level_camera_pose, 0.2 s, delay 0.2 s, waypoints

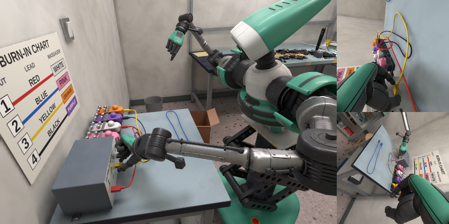R 11 247 1040, -42 90 4, -11 -1 -99, 11, tips 15 28 124, 15 66 126, 7 43 74, -10 40 66, -21 39 59. L -172 437 441, -69 72 -7, 10 1 -99, 14, tips 15 -26 124, 15 -68 126, 6 -43 72, -10 -41 64, -22 -39 57. Base. Camera 489, -2 49 87, 100 4 0
R503562510458590504489499401011t500500500i500500500m500500500r500500500l500500500 L457609360431572493510501401014t500500500i500500500m500500500r500500500l500500500 B500500500

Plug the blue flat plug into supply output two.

R503562510457590503490499400011t500499500 L458605361431572493510501401014m500500501r500501502l501500502
